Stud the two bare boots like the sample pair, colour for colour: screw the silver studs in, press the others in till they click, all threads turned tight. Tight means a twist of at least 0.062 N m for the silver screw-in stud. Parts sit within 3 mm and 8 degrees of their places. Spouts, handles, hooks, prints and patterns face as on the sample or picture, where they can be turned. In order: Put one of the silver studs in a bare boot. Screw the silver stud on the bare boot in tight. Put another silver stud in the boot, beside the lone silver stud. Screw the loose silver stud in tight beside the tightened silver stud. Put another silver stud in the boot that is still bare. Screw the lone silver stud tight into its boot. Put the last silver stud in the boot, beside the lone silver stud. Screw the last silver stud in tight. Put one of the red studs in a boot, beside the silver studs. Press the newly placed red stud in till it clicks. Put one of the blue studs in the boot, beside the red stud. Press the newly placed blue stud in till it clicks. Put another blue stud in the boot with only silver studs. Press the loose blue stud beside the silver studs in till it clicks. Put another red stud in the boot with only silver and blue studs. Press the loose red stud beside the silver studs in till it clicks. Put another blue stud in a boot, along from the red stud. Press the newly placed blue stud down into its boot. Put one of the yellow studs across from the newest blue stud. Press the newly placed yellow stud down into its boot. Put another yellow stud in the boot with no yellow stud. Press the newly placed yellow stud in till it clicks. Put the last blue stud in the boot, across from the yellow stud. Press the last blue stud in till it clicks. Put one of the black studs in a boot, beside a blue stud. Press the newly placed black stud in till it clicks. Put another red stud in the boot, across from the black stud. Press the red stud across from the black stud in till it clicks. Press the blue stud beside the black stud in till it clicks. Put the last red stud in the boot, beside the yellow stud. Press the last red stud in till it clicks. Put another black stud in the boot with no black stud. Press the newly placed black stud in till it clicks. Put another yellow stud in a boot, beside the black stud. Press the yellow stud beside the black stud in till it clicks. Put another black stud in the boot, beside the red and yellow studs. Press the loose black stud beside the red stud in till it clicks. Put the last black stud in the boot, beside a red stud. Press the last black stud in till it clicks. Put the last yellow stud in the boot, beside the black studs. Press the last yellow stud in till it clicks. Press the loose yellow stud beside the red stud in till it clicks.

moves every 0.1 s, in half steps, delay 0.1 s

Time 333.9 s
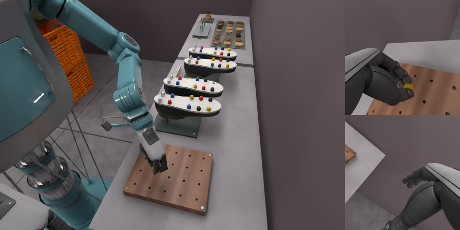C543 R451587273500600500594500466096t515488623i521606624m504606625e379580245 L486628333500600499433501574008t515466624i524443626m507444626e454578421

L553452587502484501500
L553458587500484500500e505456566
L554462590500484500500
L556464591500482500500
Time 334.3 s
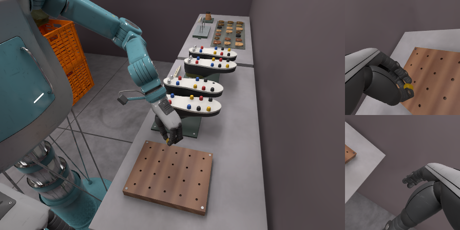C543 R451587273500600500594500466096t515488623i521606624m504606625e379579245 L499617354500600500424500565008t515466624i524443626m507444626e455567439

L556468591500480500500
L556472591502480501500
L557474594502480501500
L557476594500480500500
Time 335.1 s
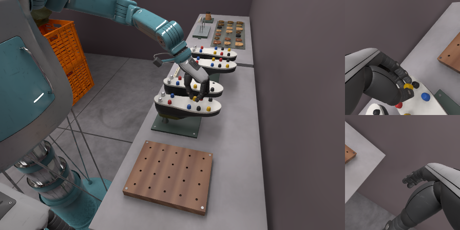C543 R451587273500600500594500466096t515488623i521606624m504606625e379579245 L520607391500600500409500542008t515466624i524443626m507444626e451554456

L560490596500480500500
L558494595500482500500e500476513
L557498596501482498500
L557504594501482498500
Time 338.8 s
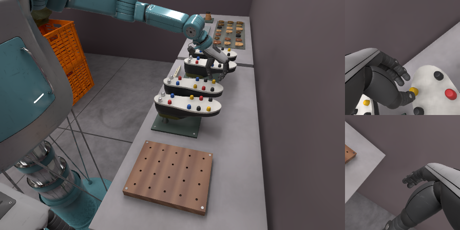C543 R451587273500600500594500466096t515488623i521606624m504606625e379580245 L545612429500600500401500515022t515471624i524434626m506434626e453551456

L522512498
L509526500
L500532504
L495544504
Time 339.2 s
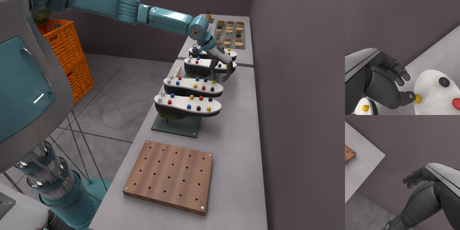C543 R451587273500600500594500466096t515488623i521606624m504606625e379580245 L548613429500600500401501515022t516472624i524434626m506434626e456553452

L495550504
Lt499501501
L495548504
L497548505502500501500
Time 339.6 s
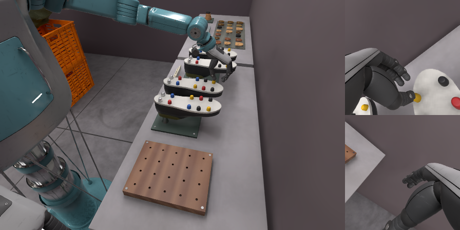C543 R450587273500600500594500466096t515488623i521606624m504606625e379580245 L548614429500600499401501514021t516471623i524434626m506434626e456553451

Lt498502502
L495544504
L497522501
L499498497
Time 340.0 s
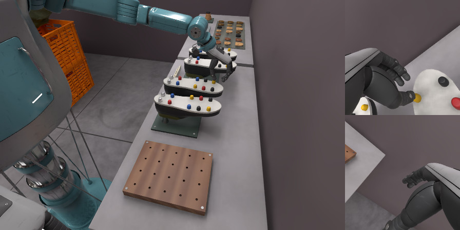C543 R450587273500600500594500466096t515488623i521606624m504606625e379580245 L548614429500600499401500514021t516470624i524434626m506434626e456553451

L492478489
L478460477501502498500t499503501
L457460457501516498500t501500500
L443472438498530499500t501499499
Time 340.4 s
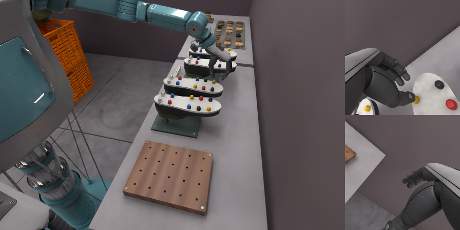C543 R451587273500600500594500466096t515488623i521606624m504606625e380580245 L545608425500600500401500516024t514473625i524434626m506434626e455551454

L434486428500542500500e480480530
L431494425500550500500
L431502425499554502500
L434510428499554502500
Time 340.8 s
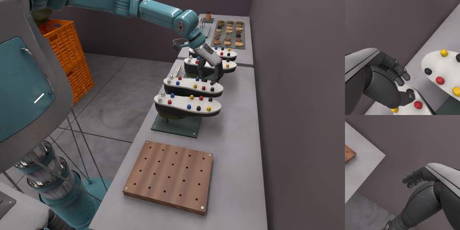C543 R451587273500600500594500466096t515488623i521606624m504606625e379580245 L531606410501600501411500546022t515471624i524434626m506434626e450548460

L447520442499548502500
L460526456497540501500
L477528474497524501500
L491528491
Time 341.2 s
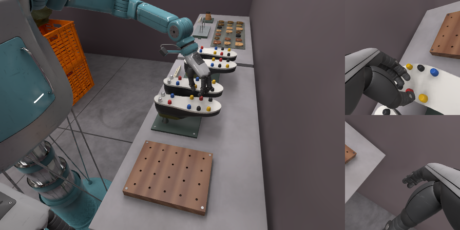C543 R451587273500600500594500466096t515488623i521606624m504606625e379580245 L521610399500600500430500572022t515472624i524434626m506434626e449549460

L497528501500502500500
L498532504
L497532505
L496542507
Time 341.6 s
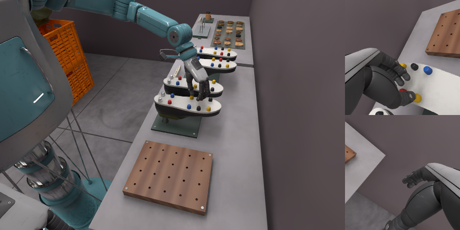C543 R450587273500600500594500466096t515488623i521606624m504606625e379580245 L521613399501600500432501573022t516471624i524434626m506434626e449551459

L497544505
Lt499502501
hold
Lt498502502
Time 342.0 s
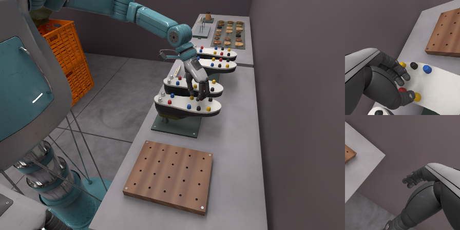C543 R450587273500600500594500466096t515488623i521606624m504606625e379580245 L521614399500600500431500573021t516471623i524434626m506434626e449551459

Lt498502502
L496530503t498510502i500494500m500493500
L498508499t498518501i500488500m500488500
L495484504t498527501i500484500m500484500
L488460518t499530500i500487500m500487500
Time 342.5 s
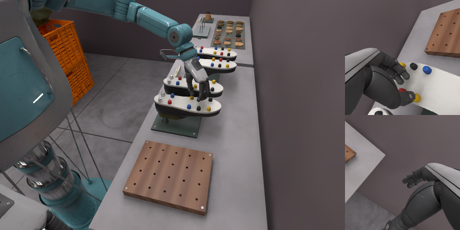C543 R451587273500600500594500466096t515488623i521606624m504606625e379580245 L521614399499600501432499573038t514479625i524426626m506426626e449551460

L474440536499496497500t501510499
L459440555500492500500t501498499
L452446569500488500500t501493500
L448452576500486500500
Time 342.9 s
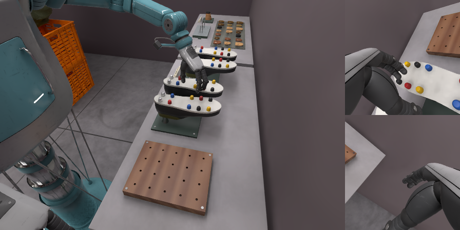C543 R451587273500600500594500466096t515488623i521606624m504606625e379580245 L516604406500600500430500571065t515496624i524416626m506416626e444543467

L445456577497484501500
L444458579499482502500
L443462581499480502500
L443464581500480500500e431400511
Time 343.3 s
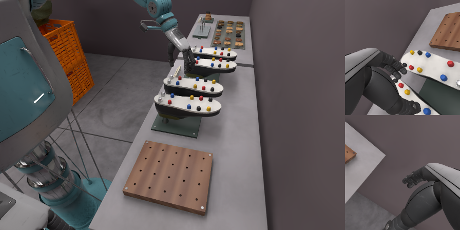C543 R451587273500600500594500466096t515488623i521606624m504606625e379580245 L504594422500600500422500563061t515491625i524416626m506415626e431521477

L443468581500480500500
L442472583502480501500
L445482577501482503500
L453494566499484502500
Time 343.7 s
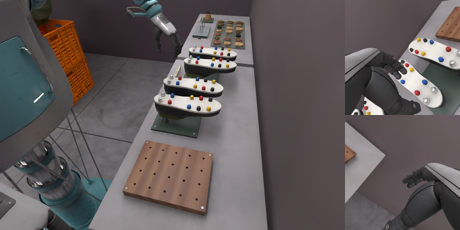C543 R451587273500600500594500466096t515488623i521606624m504606625e379579245 L492587439501600500414501550061t515491625i524416626m506415626e416501477

L466508550500484500500
L480518530502486501500
L492518511501490503500
hold
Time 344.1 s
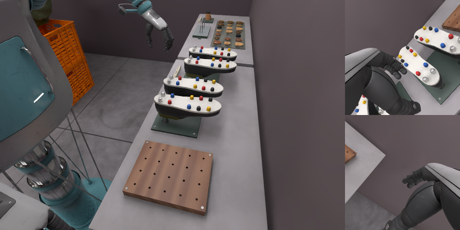C543 R451587273500600500594500466096t515488623i521606624m504606625e379579245 L484588450500600500408500539061t515491625i524416626m506415626e409495476

L500502500500500500500
hold
hold
L500500500
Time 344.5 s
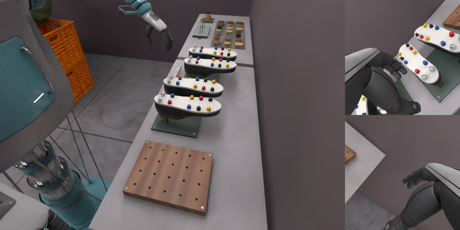C543 R451587273500600500594500466096t515488623i521606624m504606625e379579245 L484589450500600500408500538061t515491625i524416626m506415626e409495476

hold
hold
hold
hold
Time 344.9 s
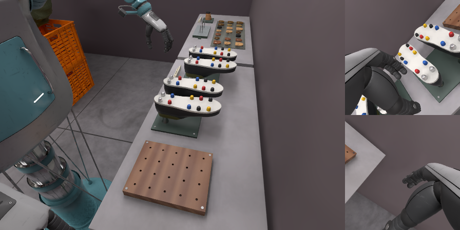C543 R451587273500600500594500466096t515488623i521606624m504606625e379579245 L483589450500600500408500538061t515491625i524416626m506415626e409495476

hold
hold
hold
hold
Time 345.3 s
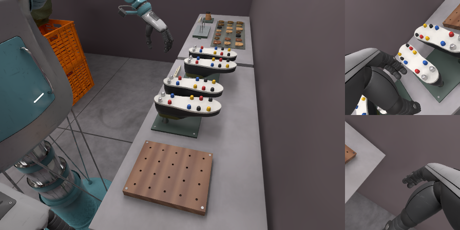C543 R451587273500600500594500466096t515488623i521606624m504606625e379579245 L484589450500600500408500538061t515491625i524416626m506415626e409495476

done
